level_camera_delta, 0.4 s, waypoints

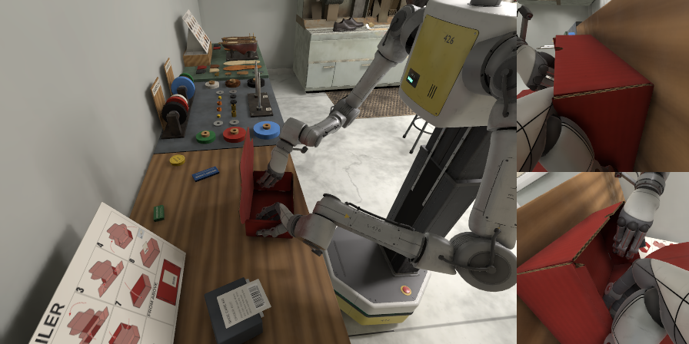R 8 668 705, -56 82 5, -10 -1 -100, 37, tips 11 4 135, 25 56 134, 6 57 135, -12 53 131. L -6 681 513, -81 57 8, -11 -1 -99, 6, tips 14 -23 133, 24 -45 132, 6 -46 133, -11 -52 131. Base. Camera 715, -2 65 76, 100 2 0

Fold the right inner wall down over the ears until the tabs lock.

R499502506501500506497t499502500i500498499m500499500r500500500 L499506502501500504494t499492498i499503499m500501500 B500500500
